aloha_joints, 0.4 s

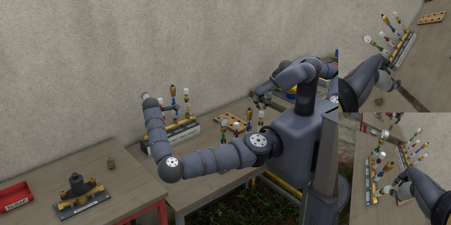R joints 94 60 -69 133 95 -71 21, 388 -120 247, 0 1 -100, 56 83 1, 1, tips 15 35 124, 16 59 125, 6 44 74, -10 40 66, -22 39 59. L joints 108 81 -89 102 102 -71 -9, 501 392 254, 0 0 -100, -87 50 0, 17, tips 15 -24 124, 15 -69 125, 6 -43 74, -10 -40 66, -21 -39 60. Torso joints 591. Base. Camera -756 1034 1173, 75 -42 -50, -53 -85 -8
[1.881, 1.418, -1.554, 1.776, 1.782, -1.235, -0.150, 0.18, 0.015, -0.024, 0.124, 0.015, -0.069, 0.125, 0.006, -0.043, 0.074, -0.010, -0.040, 0.066, -0.021, -0.039, 0.060, 1.633, 1.040, -1.210, 2.321, 1.663, -1.231, 0.369, 0.01, 0.015, 0.035, 0.124, 0.016, 0.059, 0.125, 0.006, 0.044, 0.074, -0.010, 0.040, 0.066, -0.022, 0.039, 0.059, 0.591, 0.000, 0.000, 0.000]

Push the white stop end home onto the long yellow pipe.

[1.880, 1.419, -1.554, 1.778, 1.782, -1.234, -0.151, 0.18, 0.015, -0.025, 0.124, 0.015, -0.069, 0.125, 0.006, -0.043, 0.074, -0.010, -0.040, 0.065, -0.021, -0.039, 0.059, 1.637, 1.039, -1.206, 2.318, 1.669, -1.235, 0.368, 0.08, 0.015, 0.030, 0.124, 0.015, 0.064, 0.125, 0.006, 0.043, 0.075, -0.010, 0.040, 0.065, -0.021, 0.039, 0.059, 0.592, 0.000, 0.000, 0.000]
